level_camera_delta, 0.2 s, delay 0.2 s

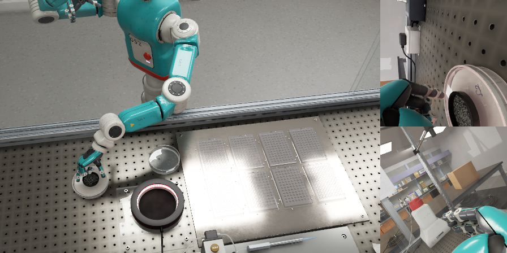R -243 655 927, 65 4 -76, -76 -5 -65, 63, tips 10 -8 81, 14 69 82, 3 70 83, -8 70 80, -19 69 68. L -234 994 626, 11 86 -49, 97 1 23, 41, tips 9 3 82, 10 -65 83, 4 -29 49, -6 -27 43, -14 -26 39. Camera 1024, 3 77 64, 100 -5 0

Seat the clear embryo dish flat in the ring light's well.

R500500500500500500500 L556474525503491501499t500500500i500500500m500500500r500500500l500500500
